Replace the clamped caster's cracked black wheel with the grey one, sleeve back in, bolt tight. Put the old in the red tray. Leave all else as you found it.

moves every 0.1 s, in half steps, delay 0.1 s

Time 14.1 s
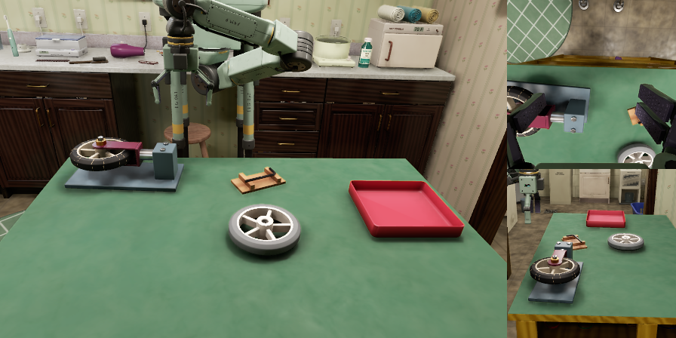C528 R457577483500600500600500510120e533547519

hold
B503503500
B511511500
B519519500
B522523500
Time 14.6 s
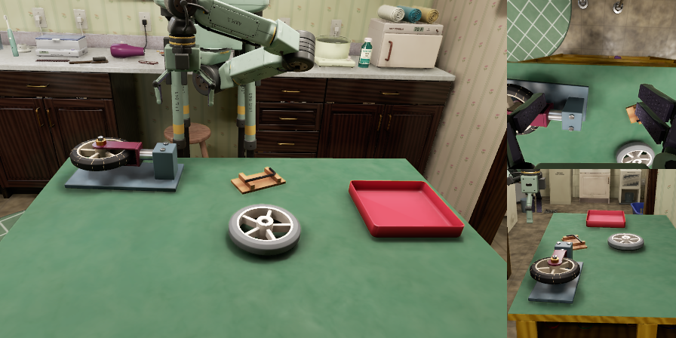C528 R461577480500600500600500510120e538547516

B518519500
hold
hold
hold
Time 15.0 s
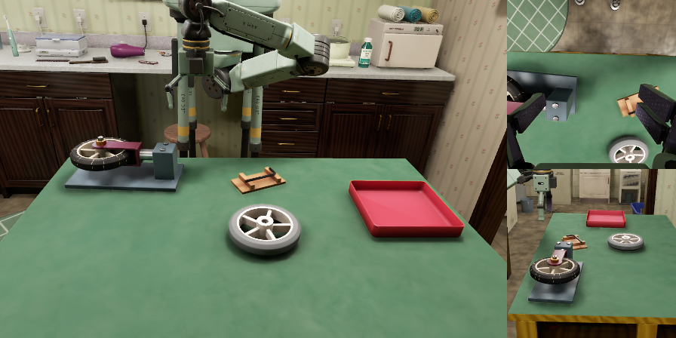C528 R467577475500600500600500510120e543548512

hold
hold
hold
hold
R507504494502478501460
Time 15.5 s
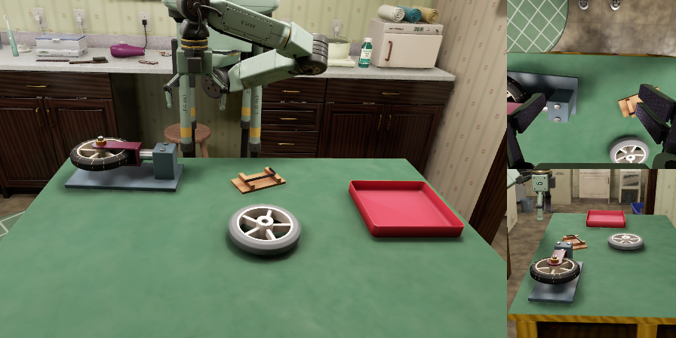C528 R466577475500600500600500510120e543547512

R515508491504454502460
R520508489505438502460
R522510486508430501460
R523510484509428500460
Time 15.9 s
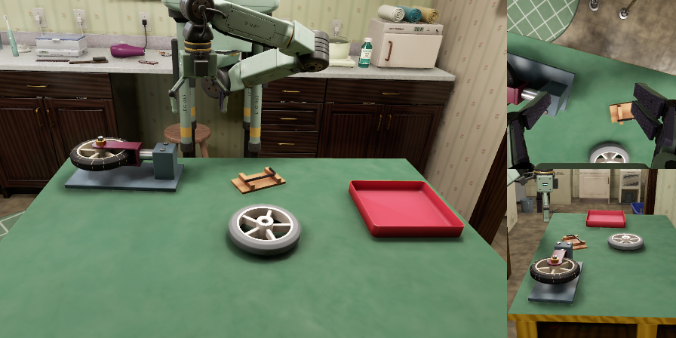C528 R469578474498600502593501537107e544545515

R523510484509428500460e502472529
R522510486507428499460e503476528
R524510486507428499460e507500510
R522512486510428498460e506506505
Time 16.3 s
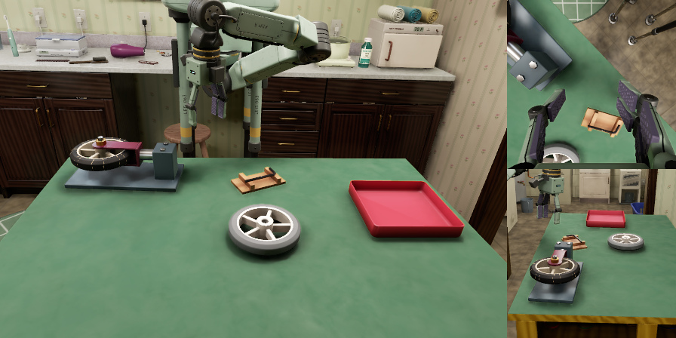C528 R473580471496600508561496579071e545540521

R522512486511430496460e503496508
R522510486511430494462e504504502
R522510486511430494500e504504502
R523512484511428494500e504510500
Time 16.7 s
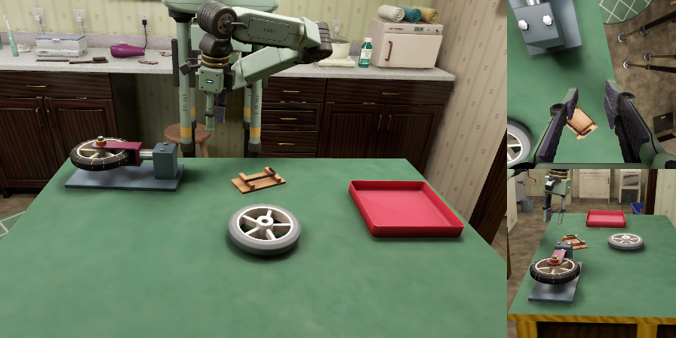C528 R478583468494599512514488598034e546541521

R522510486510428491500e504508500
R521510487510430491500
R522510486513430490500e501498503
R524510486513430490500e502506496
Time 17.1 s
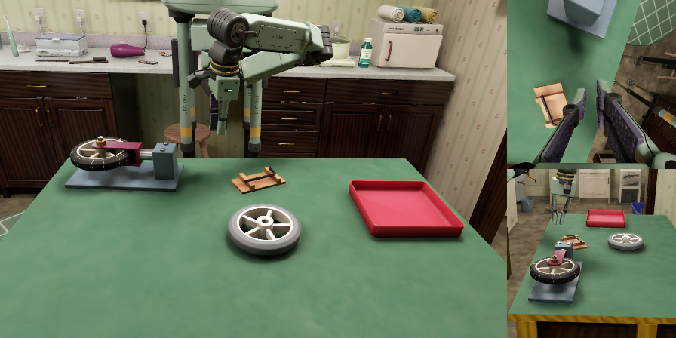C528 R483585464491598517456480588014e546542521

R522512486514430489500e498498499
R524510486514430489500e499500497
R522508486515432487500e501508494
R522512486515430487500
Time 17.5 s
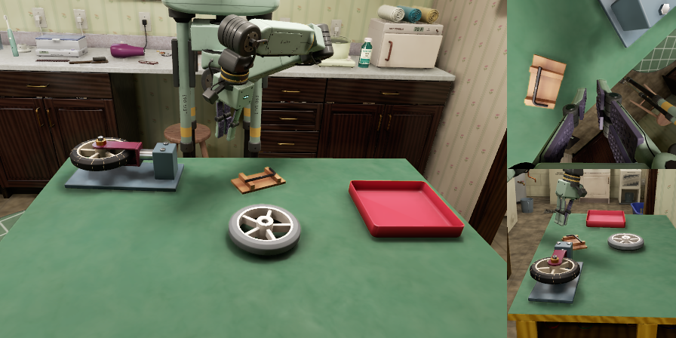C528 R488587461489597522421478558014e546542521

R522512486515430485500e497498497
R524510486515430485500e499504493
R524510485516430483500e494498493
R523512484516432483500e491490496
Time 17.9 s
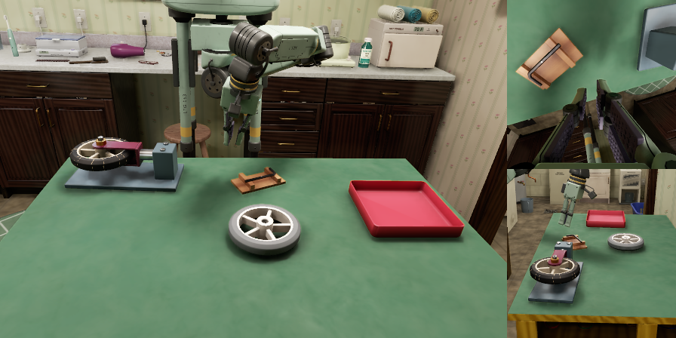C528 R492589458486595526402483509014e546543520

R520510485516432483500e496504489
R521510487517432481500e496504489
R524512486518434479500e491494491
R522510486518434479500e488488492
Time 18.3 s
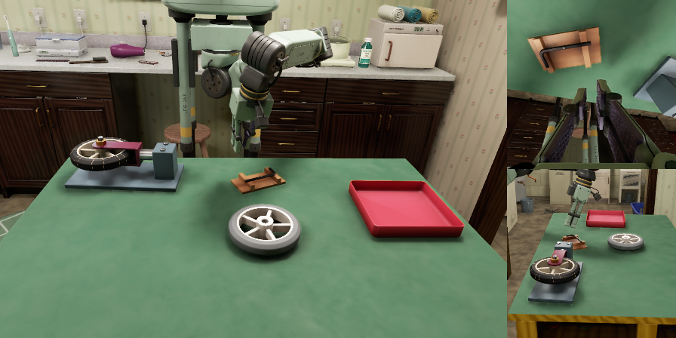C528 R497592455484594531409497459014e545543518

R522510486518434479500e495506487
R522510486519434478500e495508487
R522512486521434478500
R522510486521434478500
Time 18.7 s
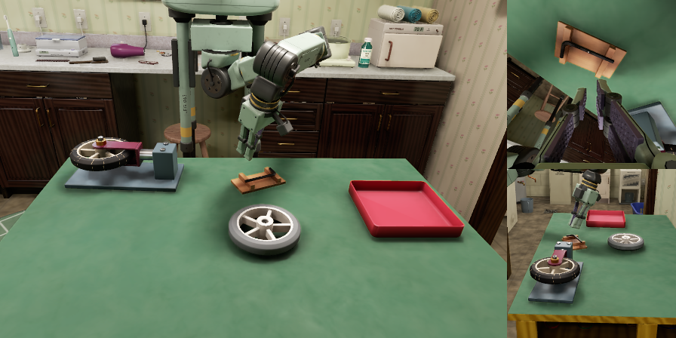C528 R502594452482592535440518422014e543543516

R522510486519436476500
R524510486520436474500e489500484
R522510486520436474500e495514482
R522516486522436475500
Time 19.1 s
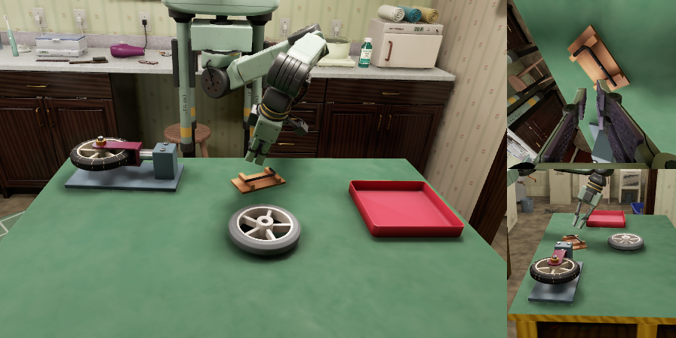C528 R507596449479589540493540409014e540543512

R522524486522438475500
R518532488517450477500
R512536492512468483500
R506524496506484492500
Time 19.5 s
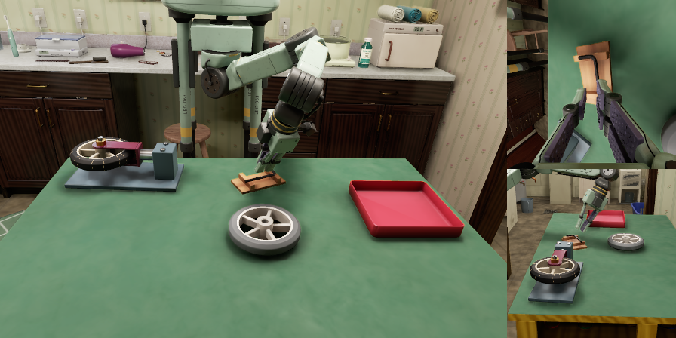C528 R511602446477587544535549421014e538544508

R501508498
hold
R499500502500500500500
hold
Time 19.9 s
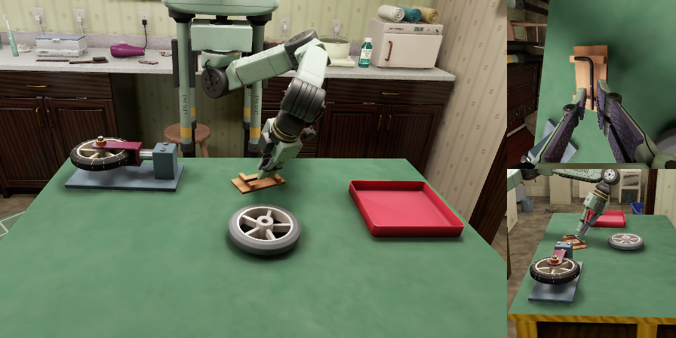C528 R512604446477587544540550423014e538545508

hold
hold
R500516509500498500500
R499530517500496500500
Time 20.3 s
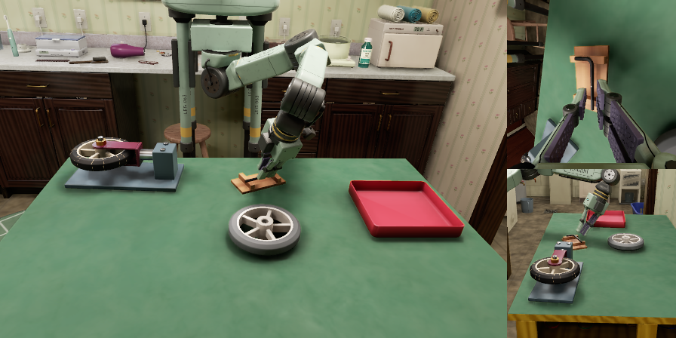C528 R511604446477587544540550423014e538545508

R498534519
R493530515
R494518508
R498506504
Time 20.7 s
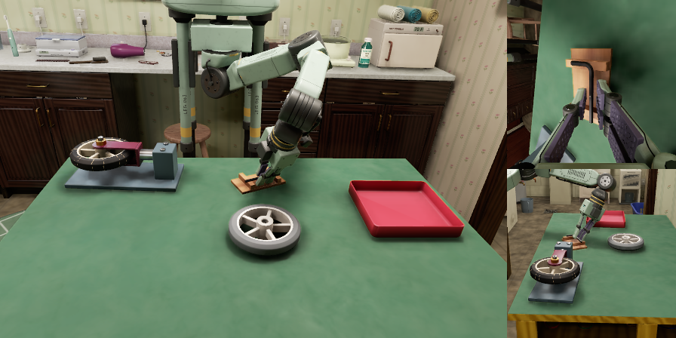C528 R511611449476586544541550424014e541546511

R500500500
R500500500500500500486
hold
hold
hold
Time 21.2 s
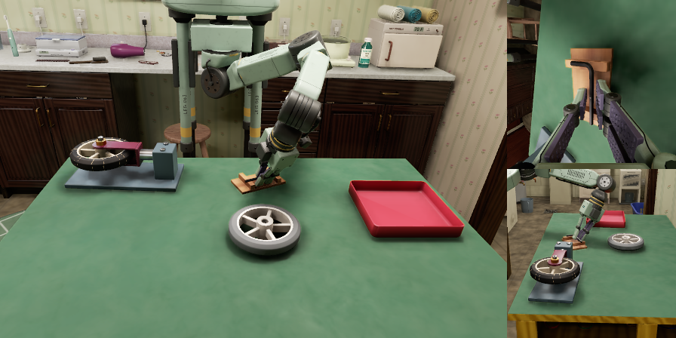C528 R511611450476587544541550424011e541546511

hold
hold
hold
hold
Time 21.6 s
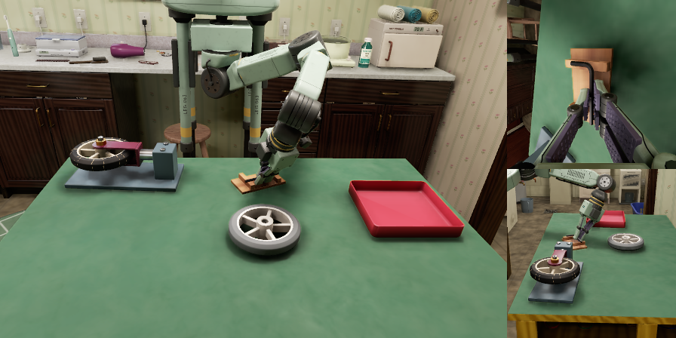C528 R511611450476587544541550424005e541546511

R500478500
R495452502498502504500
R474430504492512512500
R450424509487524525500e513502515
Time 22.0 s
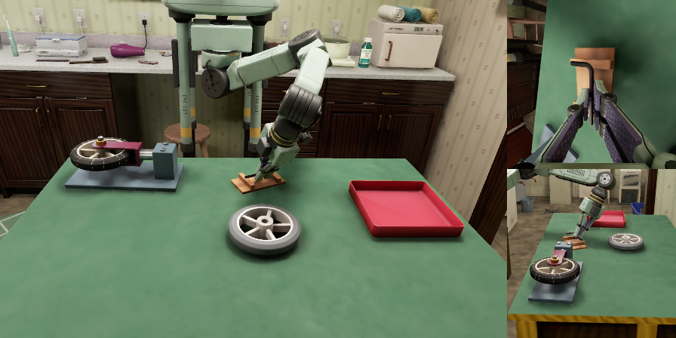C528 R510607450475587544540550424005e541544512

R424430512481536538500e522520514
R412442516476542544500e522524510
R406448515473544545500
R403448516469546545500
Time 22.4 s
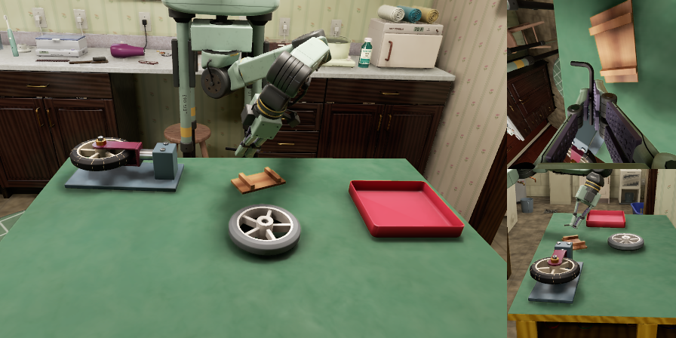C528 R496593452465585539510545411005e544545515

R405454517466544546500
R406460515464542545500
R404468514461542544500
R403474516460542541500
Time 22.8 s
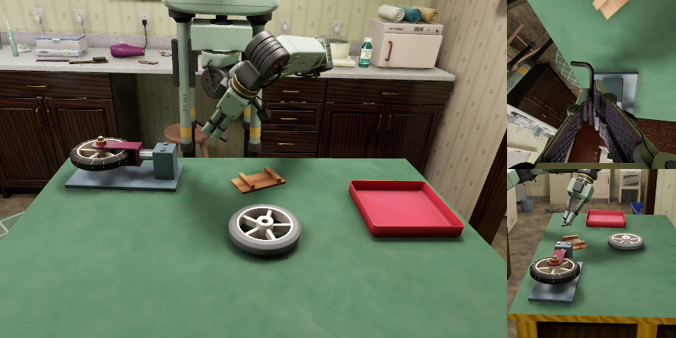C528 R474582456448580532465514407005e547553514

R405482517458540540500
R404486514454538539500
R404488514451536537500
R403488516451536537500
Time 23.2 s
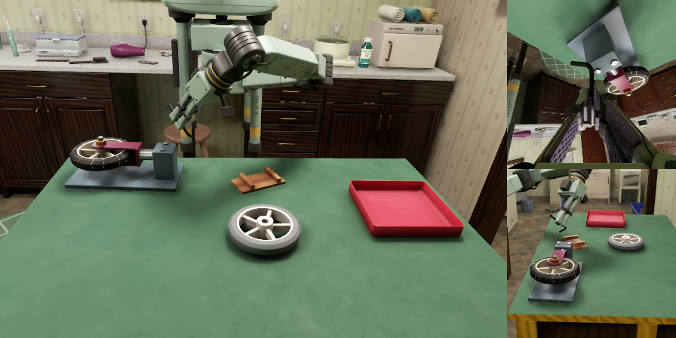C528 R454578459435572524442474423005e548563511

R403490516447534536500
R404490514446532533500
R404488514444530532500
R404488514443530529500
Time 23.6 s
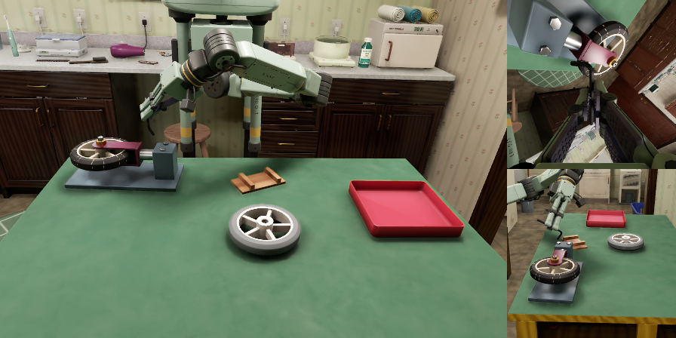C528 R437576462425564517437439452005e546571506

R408490514442526527500
R413498514445522526500
R439516510461516518500
R466532507478508510500e491546491
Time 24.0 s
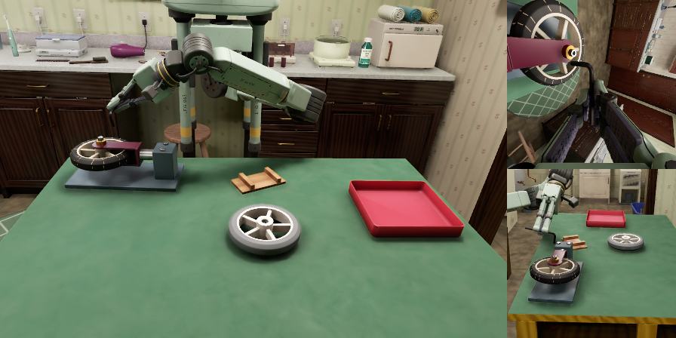C528 R417573465416553508446416493005e541580499

R488526501
hold
R500502500500502500500
hold
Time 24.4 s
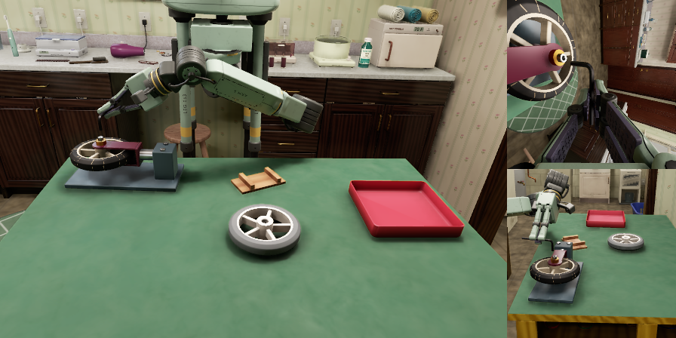C528 R413578466414550506450413504005e539586498

R500500500500500500500
hold
hold
hold
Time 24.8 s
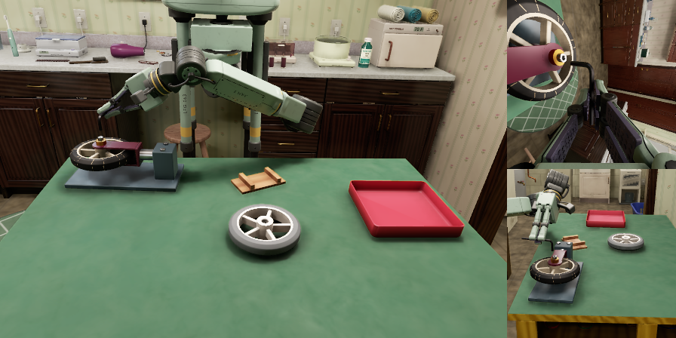C528 R413578466414550507450413504005e539586498

R496506494500492500500
R494510489500486500500
R497508492500488500500
hold
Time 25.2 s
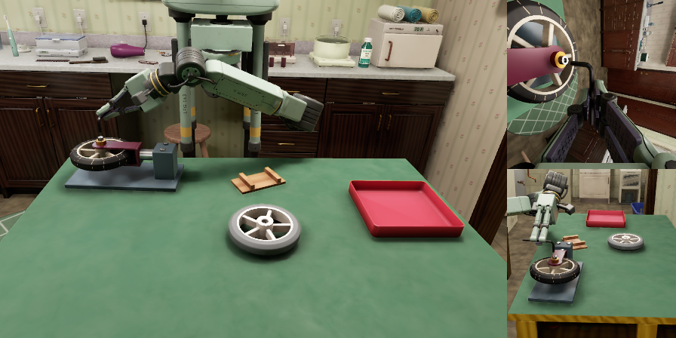C528 R412579465413550501450413501005e540585499

hold
R500500500
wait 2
R498502499
R498506499500498500500
R497510501500496500500
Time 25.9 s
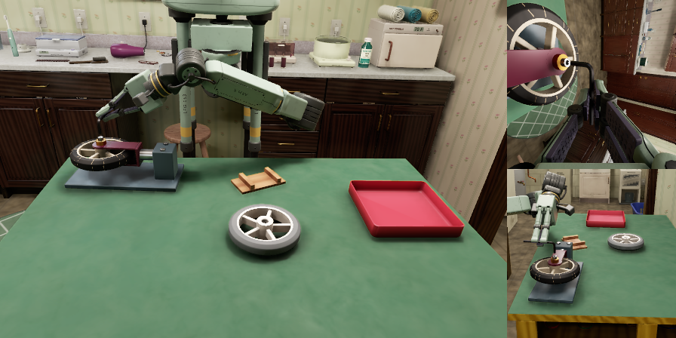C528 R412580465413550500450413500005e540585499

R499510502
R500508500
R501506498
R500506500
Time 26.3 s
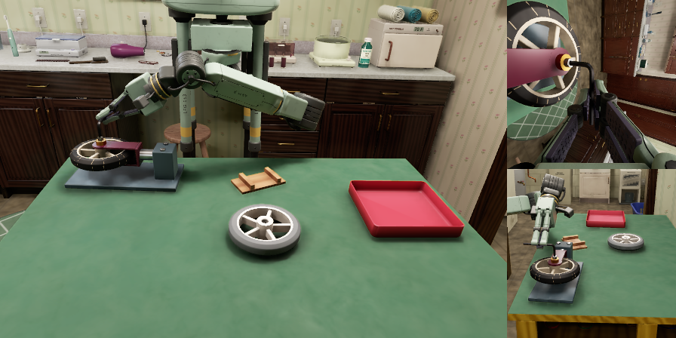C528 R412581465413550499450413499005e541585500

R500504500
R500506500
R500506500
hold
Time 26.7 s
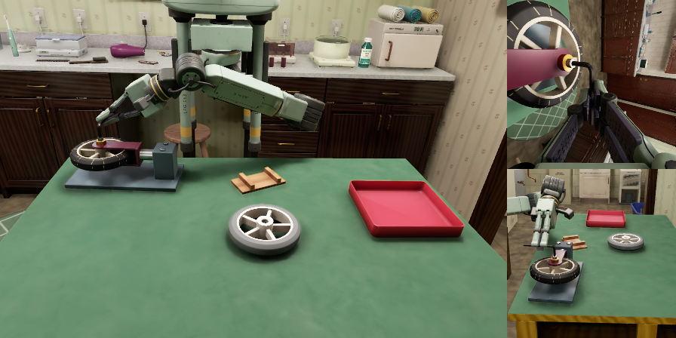C528 R412583465413550499450413499005e541586500

hold
R497500501500490500500
R495500502500480500500
R493500501500476500500
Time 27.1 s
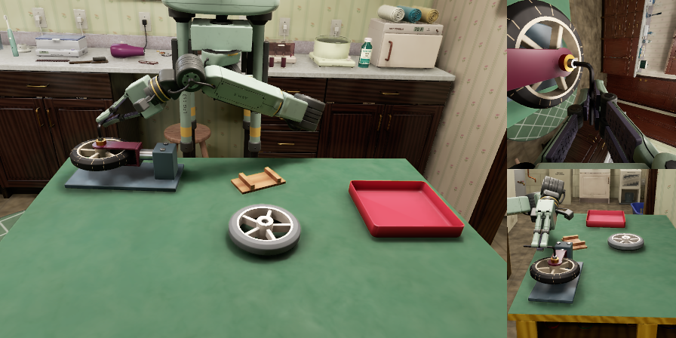C528 R411583465413550497450413498005e542585500

R493500501500476500500
R491502500500474500500
R490502498500474500500
R490502498501474498500
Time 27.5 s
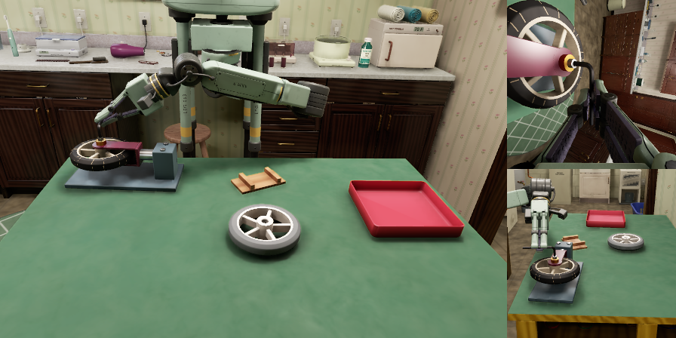C528 R410583465415550482451413490005e545575504

R490502498501474498500
R492502499500476500500
R492502499500478500500
R495500498502486501500
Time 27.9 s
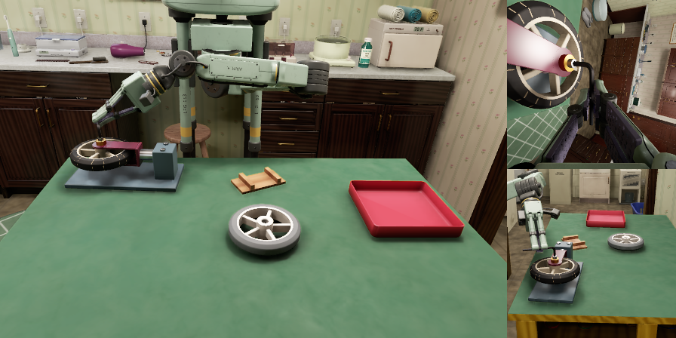C528 R407583465420550466454413481005e544561506

hold
hold
hold
R500502500
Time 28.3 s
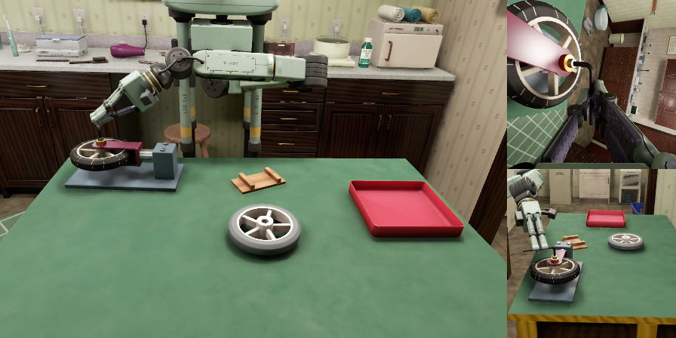C528 R407583464422550461455413478005e543558506

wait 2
R500502500500500500540
R500502500500500500540
R500500500500500500540
R500498500500500500540
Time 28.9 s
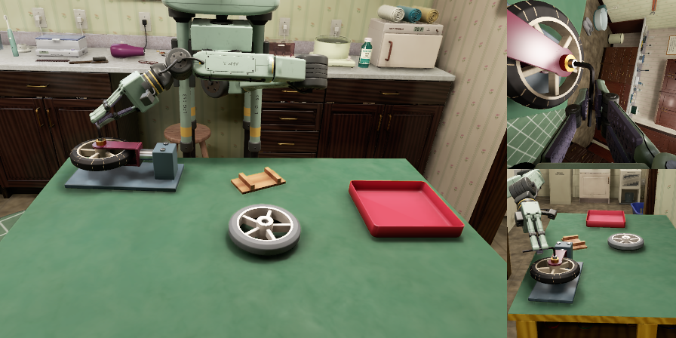C528 R407583464422550461455413478012e543559506

R500498500500500500540
R500500500500500500540
R500500500500500500532
hold
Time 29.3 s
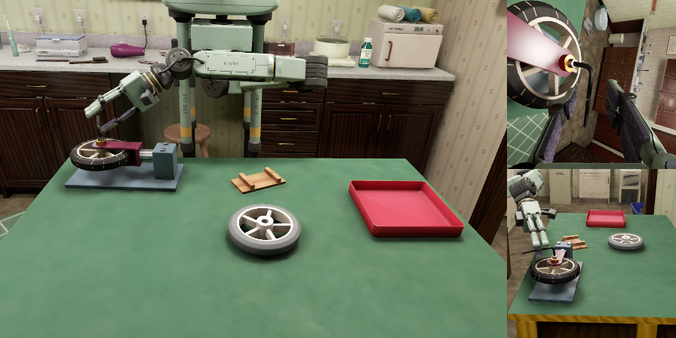C528 R407583464422550461455413478047e543559506

hold
hold
hold
hold
R498500499507500490500
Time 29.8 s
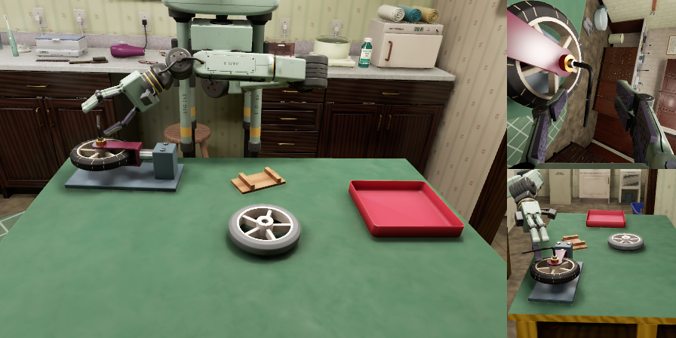C528 R407583464422550461455413478070e543559506

R497502497515500472500
R495500498521498457500e438436466
R492498499525498448500e418466437
R492498499529500445500e398492420
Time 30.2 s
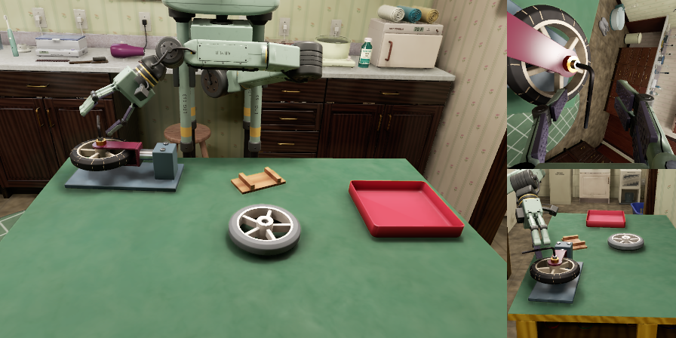C528 R406583464433566466441425471070e536550503

R490500498530500443500e382500417
R485502495528500442500e366492427
R480506491528500442500e357492438
R478506490527500444500e357484456
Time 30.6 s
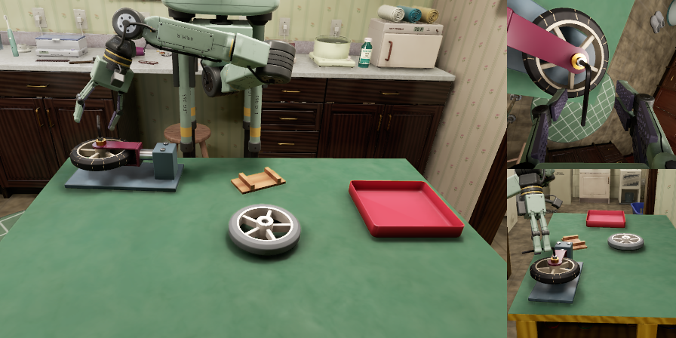C528 R404583464465592483418461459070e513549487

R479508488524498451500e373478476
R476504489515498465500e402482489
R468502492
R460502482500502496500
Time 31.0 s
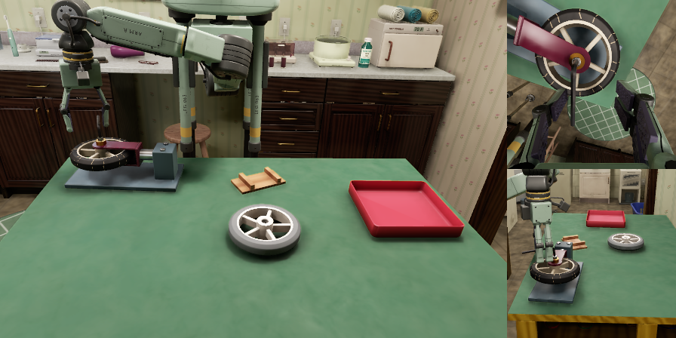C528 R399584462498600500410498455070e486545480

R452500465498504499500
R456500441
R475500414499504502500
R514500405499506502500
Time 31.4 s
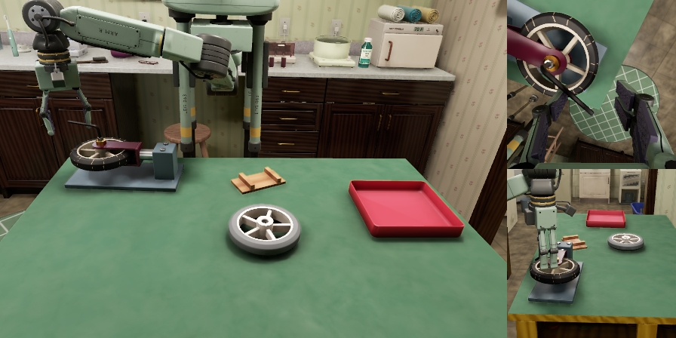C528 R390584453501600500410501457070e471546480

R559500417497506501500
R589500457497506501500
R602500506
R584500553500506500500
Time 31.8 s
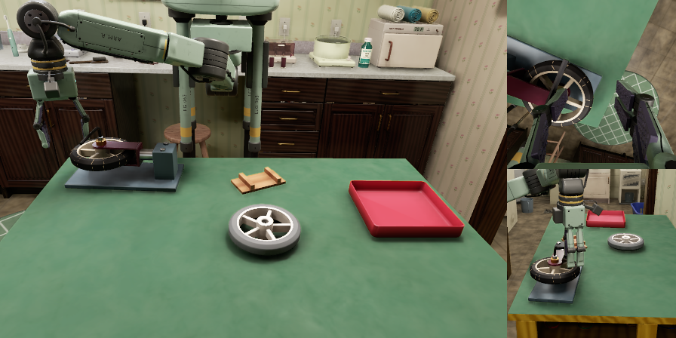C528 R399584439500600500408500461070e477547479

R548498589500506500500
R497498600500506500500e534494508
R449500589501504498500
R416502557503506499500
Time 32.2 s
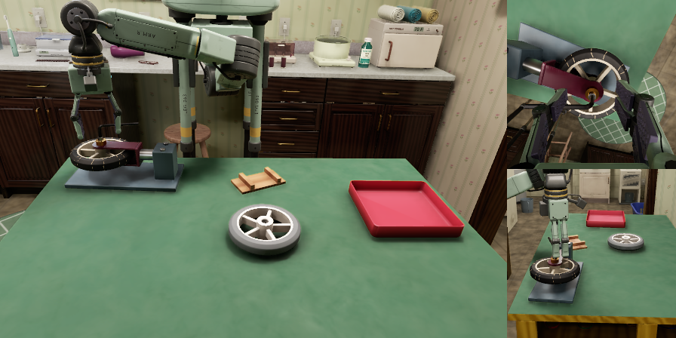C528 R409584457499600499406499465070e492545481

R399500510503506499500
R410498462500506500500
R438500422500506500500
R488500405
